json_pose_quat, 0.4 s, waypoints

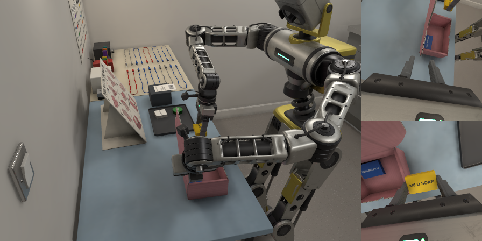R 392 -83 112, 17 -3 -99, -15 -99 1, 69. L 541 249 204, -10 -60 -79, -99 15 2, 37. Base. Camera 744 890 789, -23 -82 -52, -96 29 -3
{"right": {"position": [0.392, -0.083, 0.112], "rotation": [0.009, 0.994, -0.073, 0.084], "gripper": 0.069}, "left": {"position": [0.541, 0.249, 0.204], "rotation": [0.251, 0.621, -0.714, 0.205], "gripper": 0.037}, "base": [0.000, 0.000, 0.000]}

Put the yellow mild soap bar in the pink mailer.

{"right": {"position": [0.408, 0.024, 0.103], "rotation": [0.007, 0.994, -0.072, 0.085], "gripper": 0.063}}
